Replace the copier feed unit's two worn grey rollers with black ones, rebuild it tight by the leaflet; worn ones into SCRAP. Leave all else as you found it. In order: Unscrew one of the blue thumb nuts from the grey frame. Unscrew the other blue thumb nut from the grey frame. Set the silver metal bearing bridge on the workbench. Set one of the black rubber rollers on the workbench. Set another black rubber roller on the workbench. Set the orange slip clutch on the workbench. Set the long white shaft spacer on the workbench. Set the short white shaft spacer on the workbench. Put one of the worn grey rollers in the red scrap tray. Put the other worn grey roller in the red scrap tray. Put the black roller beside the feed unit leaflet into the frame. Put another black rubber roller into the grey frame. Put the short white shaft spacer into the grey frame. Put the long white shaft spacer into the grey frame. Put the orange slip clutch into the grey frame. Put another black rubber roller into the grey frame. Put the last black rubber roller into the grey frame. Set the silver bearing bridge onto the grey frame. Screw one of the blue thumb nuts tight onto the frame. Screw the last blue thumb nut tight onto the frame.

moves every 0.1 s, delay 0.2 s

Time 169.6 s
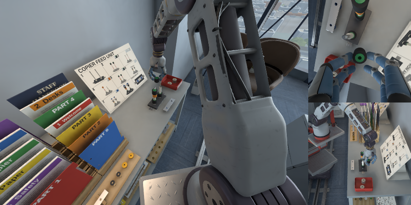C547 R508600407500600501400500509028t518479646i518523646m482516645r482483645e528490326 E491547

R510483480t500514495i500479493m500490496
R507500486m500495499r500505499
R503511493t500512497i500484496m500500501r500500501
R501512498t500509498i500487497m500503502r500497502
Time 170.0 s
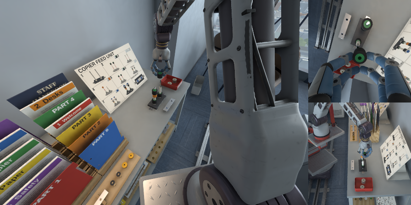C547 R512592399500600500400500509027t518480646i518522646m482506641r482494641e531483318 E491547

Rt500507498i500490497m500506502r500495502
Rt500505499i500492498m500507503r500493503
Rt500504498i500494498m500507502r500493502
R500501500t500503499i500496499m500507502r500493502
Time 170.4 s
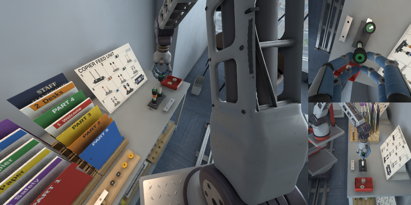C547 R512595398500600500400500509028t518479647i518523647m482511644r482489643e531483318 E491547

R499505500r500494501
R499511500t500503499i500496499m500504501r500496501
R500521500t500505499i500493498m500499500r500501500
R500528500t500507498i500489497m500495498r500505498
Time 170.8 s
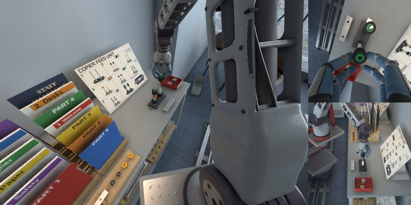C547 R512596398500600500400500509029t518479647i518523647m482517645r482483645e530484319 E491547

R500527500t500508498i500488497m500493498r500507498
R500519500t500506498i500491498m500496499r500504499
R500510500t500502500i500497500m500502501r500498501
R500504500t500499500i500501500m500505502r500495502
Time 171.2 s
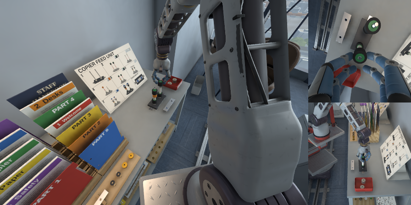C547 R512607398500600500400500509028t518479647i518523647m482512644r482487644e529488324 E491547

R500501500i500501500m500506501r500495501
Rt500499500i500501500r500496501
Rt500499500i500501500m500503500r500497500
Rt500496499i500504499m500504500r500496500
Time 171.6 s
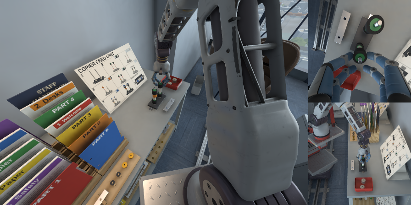C547 R512608398500600500400500509031t518478647i518524647m482517645r482483645e529488324 E491547

Rt500493500i500507500m500509501r500491501
Rt500492500i500507500m500511501r500489501
Rt500495500i500504500
hold
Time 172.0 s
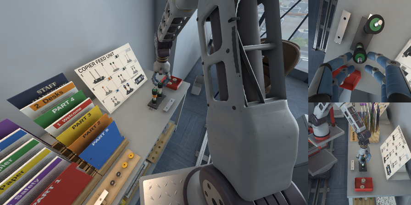C547 R512609398500600500400500509040t518473646i518529647m482523646r482477646e529488324 E491547

Rm500503500r500497500
R500492500
R500481500i500499500m500500501r500500501
R505470494t500501500i500497500m500498500r500502500
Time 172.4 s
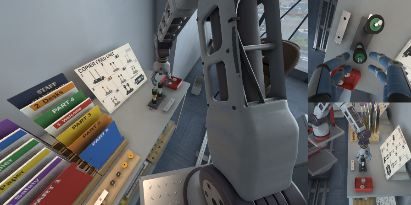C547 R512607398500600500400500509046t518469646i518531647m482530646r482470646e529488324 E491547

R512465485t500508499i500488498m500489498r500511498
R517472477500501500500t500502500i500498500m500498500r500502500
R519489472500504500500m500501500r500499500
R519505472499509500500
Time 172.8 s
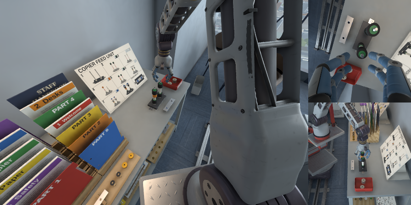C547 R516595394500600500400500509036t518473646i518525646m482525646r482475646e533480314 E491547

R518515474499515500500
R514523477499518500500
R510526479500519499500
R506528483500519499500
